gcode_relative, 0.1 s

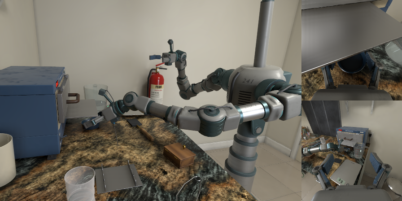R 447 -317 286, 88 48 -7, 48 -88 4, 96. L 807 -53 26, 82 -29 -50, -33 -94 0, 78. Base. Camera 761 778 376, -25 -92 -29, -97 24 6

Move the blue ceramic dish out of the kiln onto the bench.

T2 G91 G1 X-10.8 Y5.7 Z2.3 A0.1 B0.2 C-0.5 S74.0
